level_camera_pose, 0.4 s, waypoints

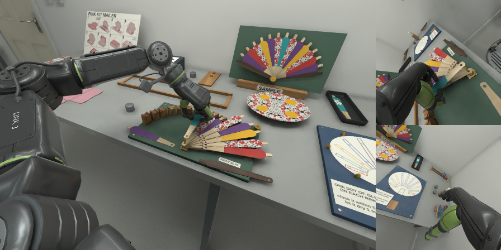R 557 90 34, 0 100 0, 58 0 82, 96, tips 15 -12 123, 21 106 124, 4 106 125, -13 107 122, -28 104 102. L 31 337 424, 11 99 9, -90 6 43, 10, tips 18 -28 107, 18 -63 108, 6 -44 69, -10 -41 62, -21 -40 56. Base. Head 35 40. Camera 1253, 0 64 77, 100 0 0
R639522259500600500558500582096t500500500i500500500m500500500r500500500l500500500 L508584356511599509410506543010t500500500i500500500m500500500r500500500l500500500 B500500500 E500500

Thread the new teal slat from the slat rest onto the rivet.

R639523259 L508585356510599509410505543009t500499499i500502499r500501501 B501500500
